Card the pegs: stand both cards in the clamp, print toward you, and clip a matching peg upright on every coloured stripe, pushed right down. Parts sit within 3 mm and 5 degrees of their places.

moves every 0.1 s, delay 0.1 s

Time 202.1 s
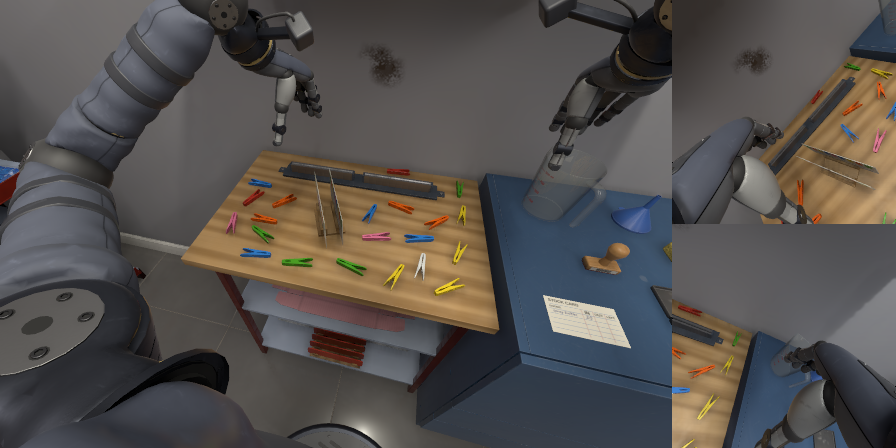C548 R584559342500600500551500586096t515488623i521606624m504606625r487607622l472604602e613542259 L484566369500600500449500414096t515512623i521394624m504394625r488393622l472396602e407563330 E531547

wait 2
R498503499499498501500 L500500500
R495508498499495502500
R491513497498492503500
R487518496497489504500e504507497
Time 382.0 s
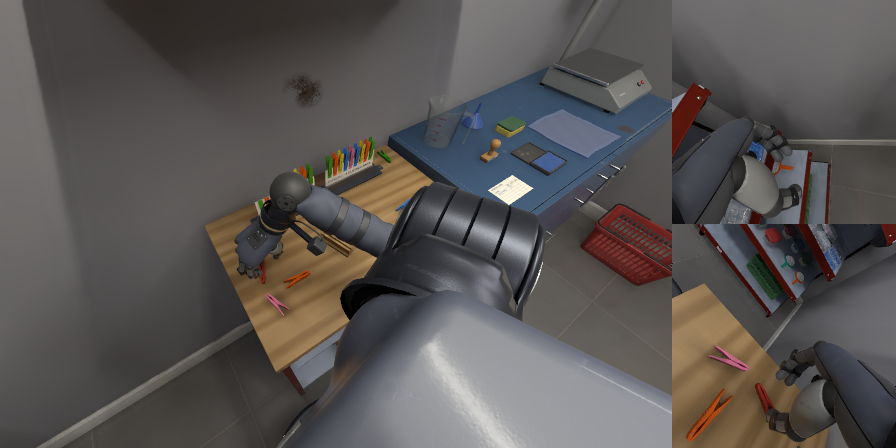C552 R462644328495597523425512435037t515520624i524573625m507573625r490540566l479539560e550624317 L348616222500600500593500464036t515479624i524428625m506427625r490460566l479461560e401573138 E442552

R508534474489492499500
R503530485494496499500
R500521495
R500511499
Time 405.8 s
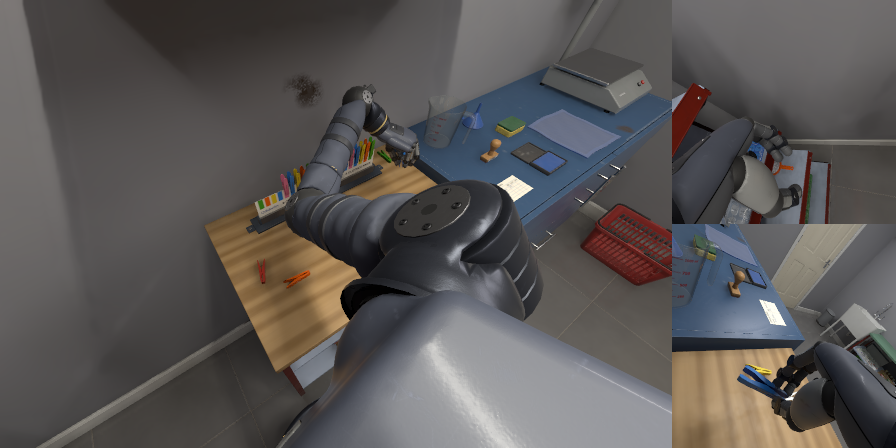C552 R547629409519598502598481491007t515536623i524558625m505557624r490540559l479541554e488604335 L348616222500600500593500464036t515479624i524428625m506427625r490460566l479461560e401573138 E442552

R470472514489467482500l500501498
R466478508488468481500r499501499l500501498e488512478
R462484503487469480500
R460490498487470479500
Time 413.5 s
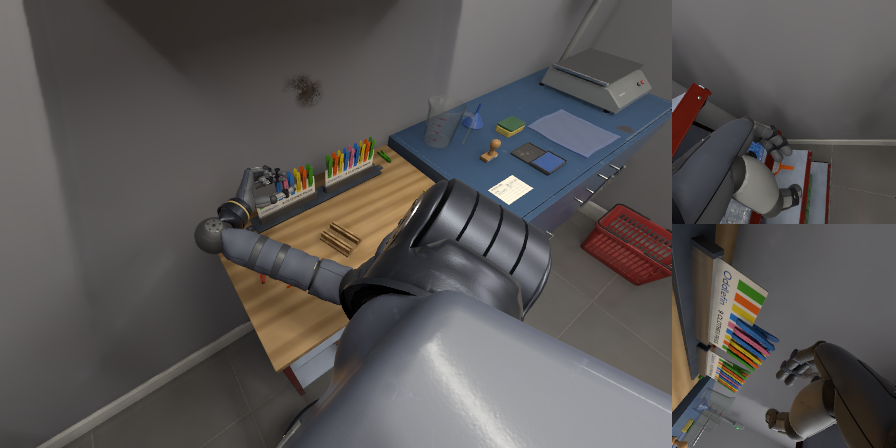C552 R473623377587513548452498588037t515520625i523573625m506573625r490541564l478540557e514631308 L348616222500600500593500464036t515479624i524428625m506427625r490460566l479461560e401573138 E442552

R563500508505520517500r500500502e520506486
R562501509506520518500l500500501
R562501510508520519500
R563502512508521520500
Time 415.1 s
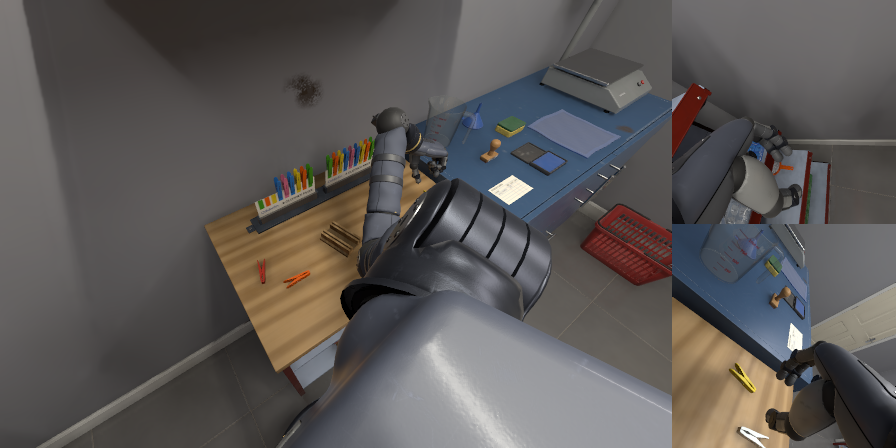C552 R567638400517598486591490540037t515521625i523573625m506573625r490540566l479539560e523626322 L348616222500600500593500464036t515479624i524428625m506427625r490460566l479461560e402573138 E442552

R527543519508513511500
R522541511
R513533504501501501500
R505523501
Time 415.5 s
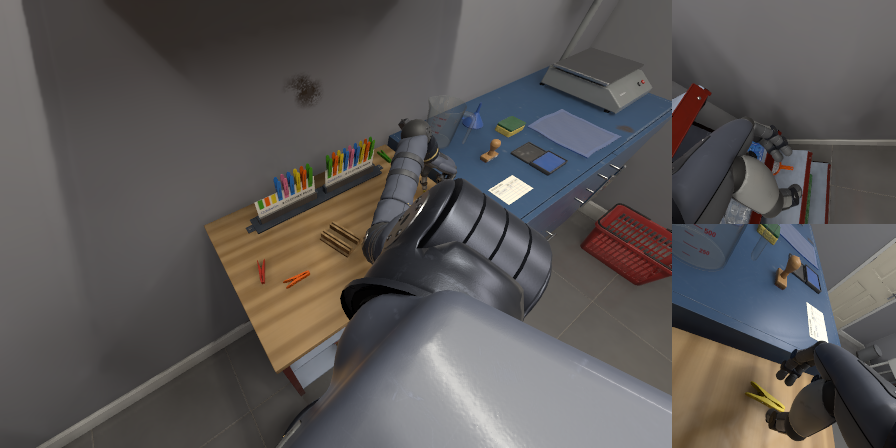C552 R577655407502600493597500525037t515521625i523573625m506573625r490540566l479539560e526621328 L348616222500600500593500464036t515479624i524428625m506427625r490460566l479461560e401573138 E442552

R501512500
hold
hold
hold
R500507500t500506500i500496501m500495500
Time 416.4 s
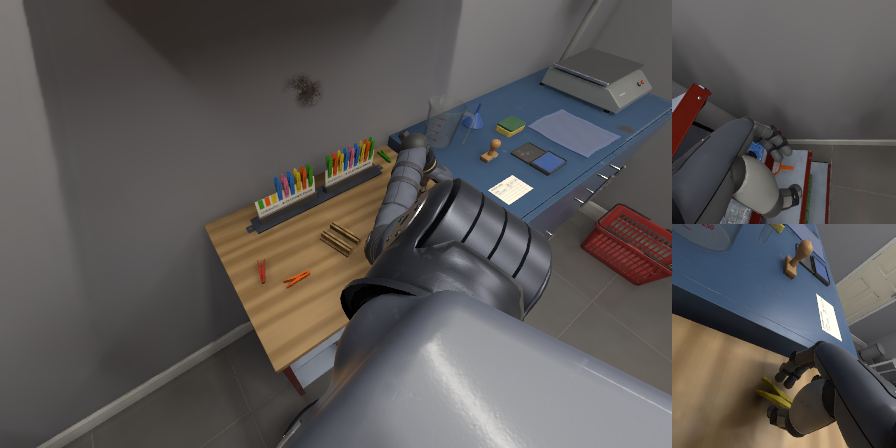C552 R578664407502600493597500524028t516526625i523569626m506568625r490540566l479539560e527622327 L348616222500600500593500464036t515479624i524428625m506427625r490460566l479461560e401573138 E442552

Rt499505500i500494500m500495500
Rt500504500i500493500m500495500
Rt500505500i500493500m500495500
Rt500505500i500493500m500494500
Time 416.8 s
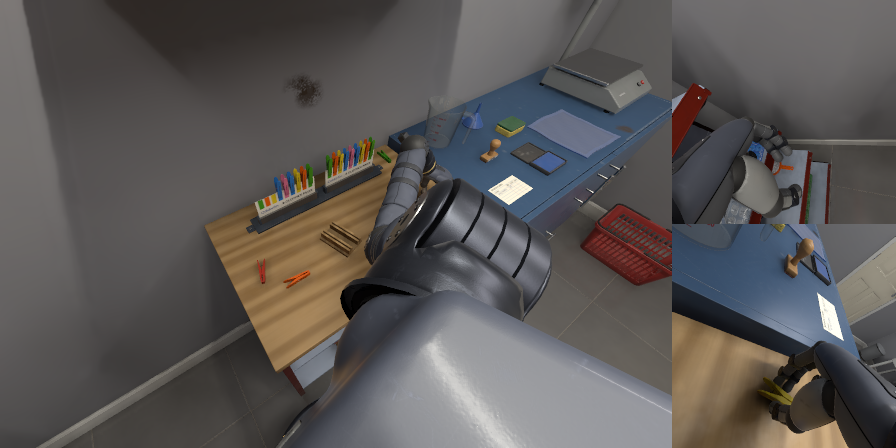C552 R578665407502600493597500524016t515531625i523562626m506562626r490540566l479539560e527622327 L348616222500600500593500464036t515479624i524428625m506427625r490460566l479461560e401573138 E442552

R500502500t500500499i500498499m500494500
Rt501505498i500495498m500498499
R499500500t501511497i499494498m499498498r500500498l500500498
R497489500t502515496i499493498m499497497r500500497l501500497
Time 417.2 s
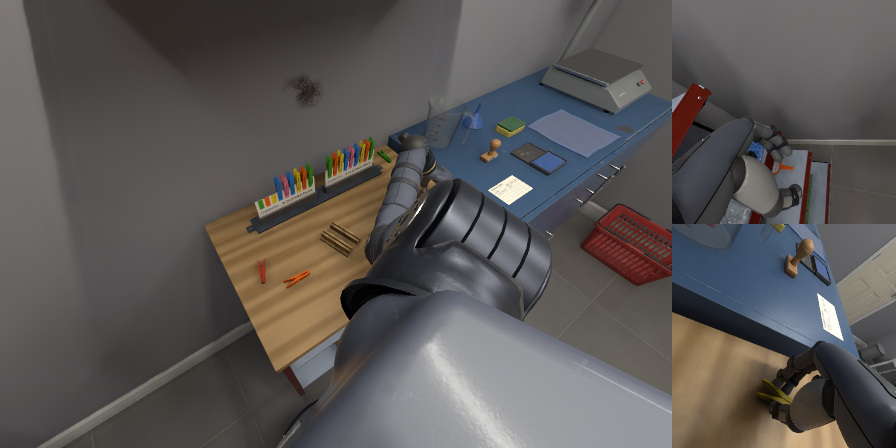C552 R578665407502600493597500524013t515530625i524559626m507558626r490540566l479539560e527622327 L348616222500600500593500464036t515479624i524428625m506427625r490460566l479461560e401573138 E442552

R491477499
R473476493500498500500m500495497r500500497l501500497e486505491
R455483487500495500500r500500497
R444492483500491500500m500495498l500500498
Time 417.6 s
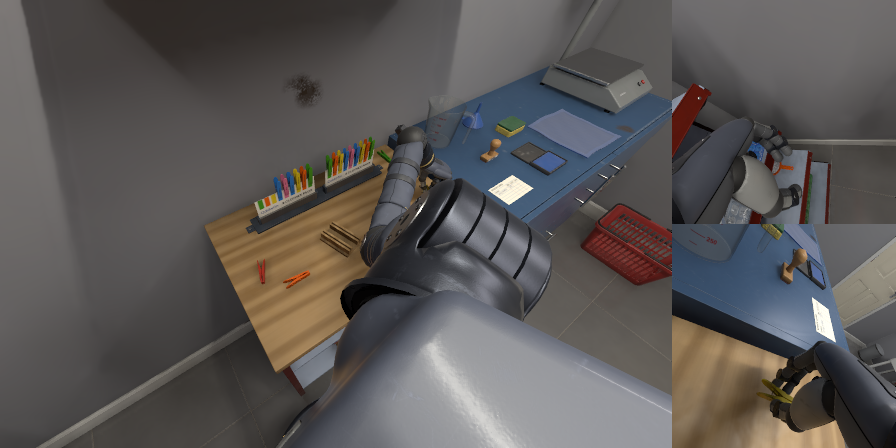C552 R572657406502600493597500526011t515533624i524559626m506559625r490540563l479539557e524623326 L348616222500600500593500464036t515479624i524428625m506427625r490460566l479461560e401573138 E442552

R440498482500488500500r500500497l500500498
R440502482500487500500
R442504482500487500500r500501497l500501498
R451511485500491501500
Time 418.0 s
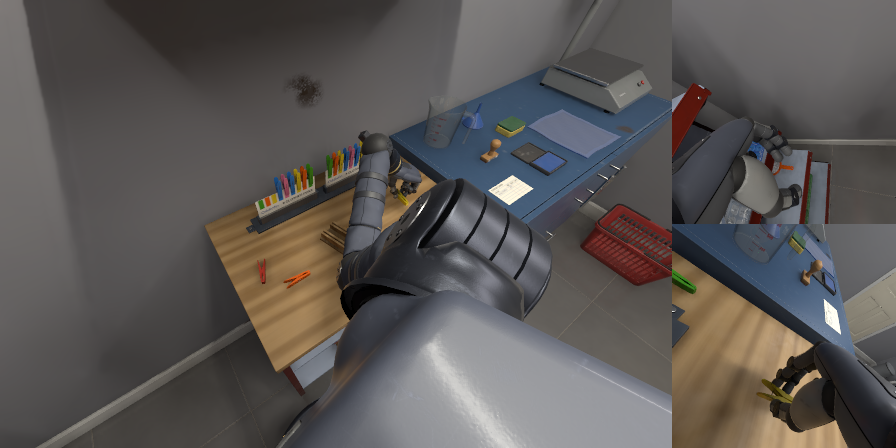C552 R547656399503600494591499541011t515533624i524559626m506559625r491540559l479539554e512628313 L348616222500600500593500464036t515479624i524428625m506427625r490460566l479461560e402573138 E442552

R462518488499496501500
R478520494i498492497r499501498l500501499
R491518498
R498511500
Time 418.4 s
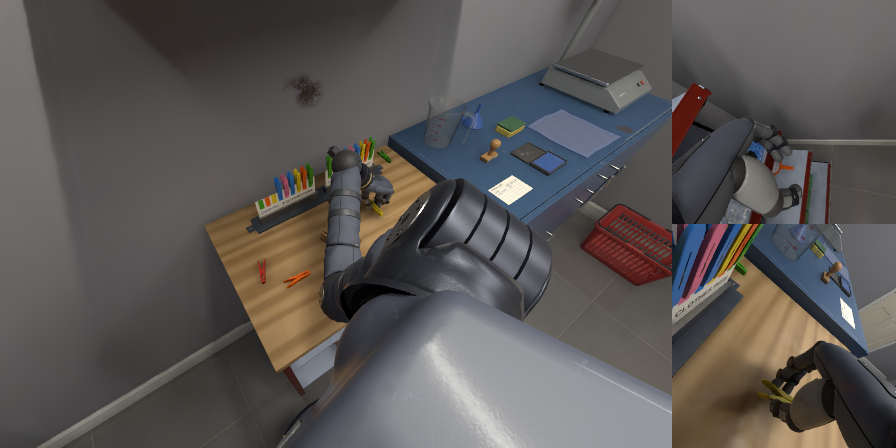C552 R530662394504600494587500549011t515533624i524559626m506559625r490541557l479540552e505630305 L348616222500600500593500464036t515479624i524428625m506427625r490460566l479461560e402573138 E442552

R501504500r500502499l500501499
hold
hold
R500500500t502509497i499495498m500496498
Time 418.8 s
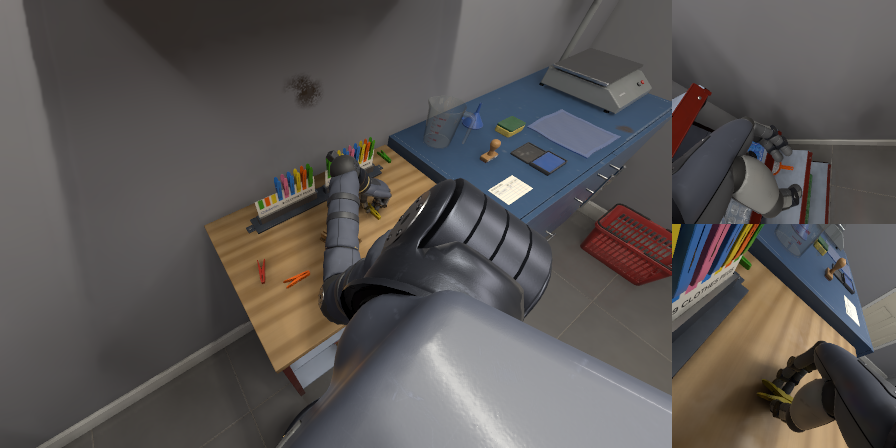C552 R529665393503600494587500549011t515532624i524558626m506559625r490543556l478542551e504630304 L348616222500600500593500464036t515479624i524428625m506427625r490460566l479461560e401573138 E442552

Rt501503499i500498499m500499499r500499500
R500499500t500499500i500501500m500501500
R500498500t500498500i500502500m500502500
R500492500t500497500i500503500m500504500
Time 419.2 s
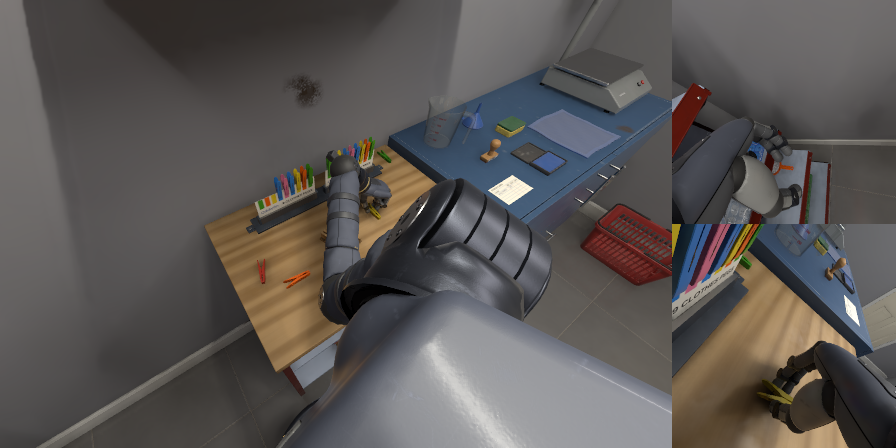C552 R529665393503600494587500549013t515531624i524559626m507559625r490542556l478542551e504630304 L348616222500600500593500464036t515479624i524428625m506427625r490460566l479461560e401573138 E442552

R500485501t500496500i500504500m500505500
R499475503502498501500t500490500i500513500m500512500r500499504l500500503
R498469504503493502500t500492500i500511500r500499503l500499503
R498478504504481503500r500499507l501498506e513506494
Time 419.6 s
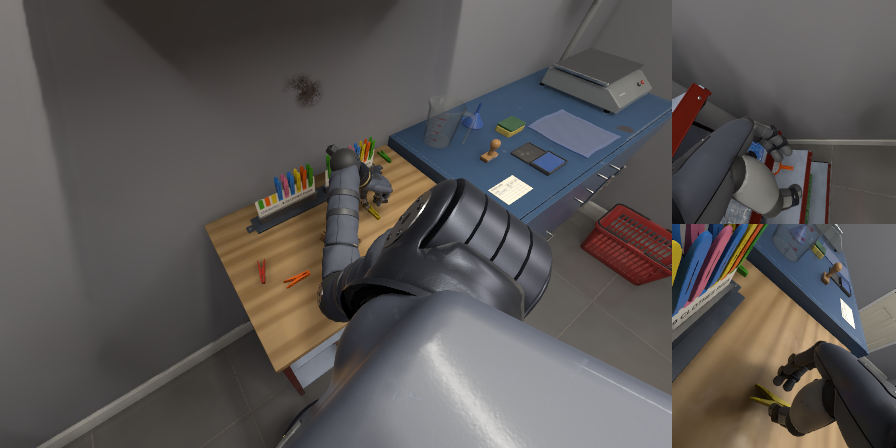C552 R529658394503600495587500550025t515526624i524565626m507566625r490542557l478542551e504629305 L348616222500600500593500464036t515479624i524428625m506427625r490460566l479461560e401573138 E442552

R499492503504469503500r500499505l500499504
R500498502503464503500r500500504l500500503
R500499501502463503500r500500502l500500502
R500499501502462502500r500500502
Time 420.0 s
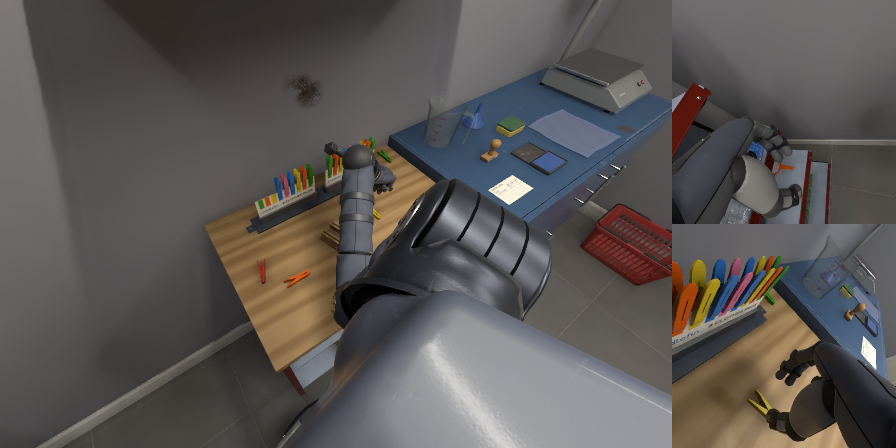C552 R528652395499600500561500580037t514521624i524573626m507573625r490541563l478540557e512633301 L348616222500600500593500464036t515479624i524428625m506427625r490460566l479461560e401573138 E442552

R500500501501462502500
R501500501500462502500l501500501
R501500501500462502500r500500501
R501500501500462502500l500499501
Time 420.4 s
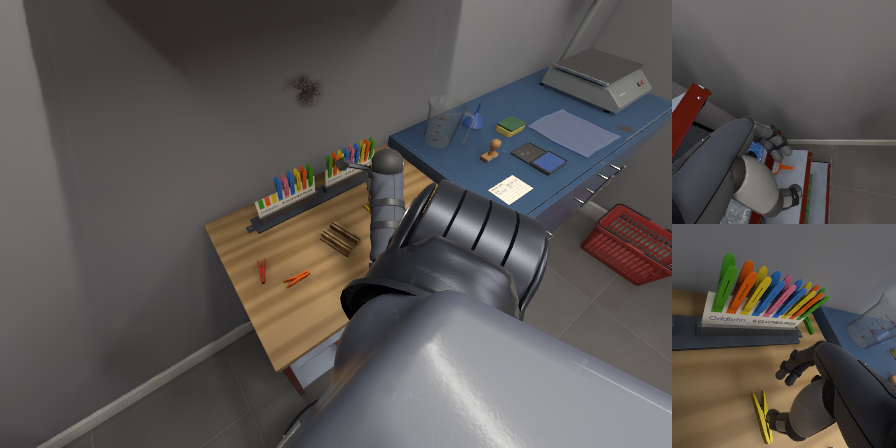C552 R528652396497600500507500600038t514520624i524573626m507573625r490541565l478540559e529634298 L348616222500600500593500464036t515479624i524428625m506427625r490460566l479461560e402573138 E442552

R501500501500462502500l500499501
R500500501499463502500
R500500502499463501500
R500501502499462501500
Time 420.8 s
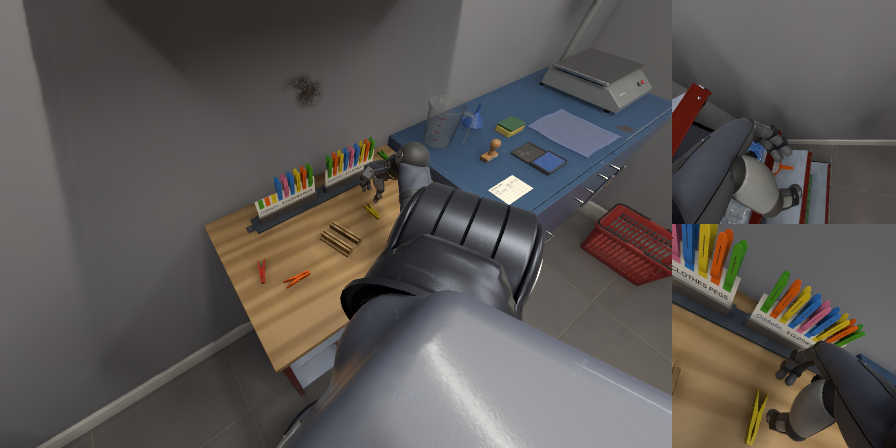C552 R527652396496600497452500588038t514520624i524573626m507573625r490541566l479539560e546631304 L348616222500600500593500464036t515479624i524428625m506427625r490460566l479461560e401573138 E442552

R500501501499462501500
R500501501499463501500e515481528
R500502501500463501500
R500502501500462501500
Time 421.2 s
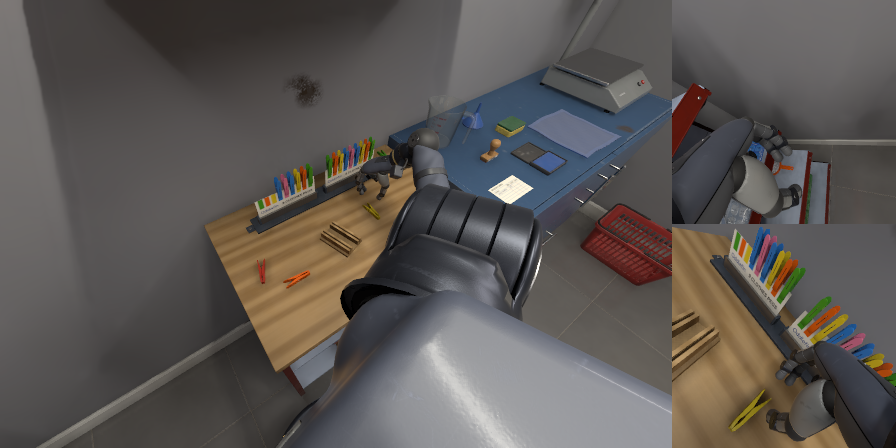C552 R527652397498600494412501548038t514520624i524573626m507573625r490541566l479539560e556623315 L348616222500600500593500464036t515479624i524428625m506427625r490460566l479461560e401573138 E442552

R500503501500462500500
R500504501500463500500
R499506500500464500500
R499507500500467500500
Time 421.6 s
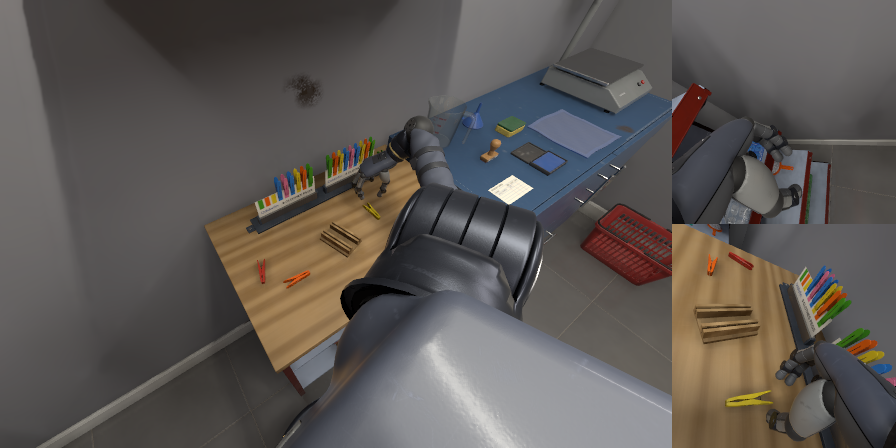C552 R527653397501600493400500492038t514520624i524573626m507573625r490541566l479539560e559612329 L348616222500600500593500464036t515479624i524428625m506427625r490460566l479461560e401573138 E442552

R500508500500472500500e494480524
R500511500500482500500e496486515
R501513500500493500500
R500509500
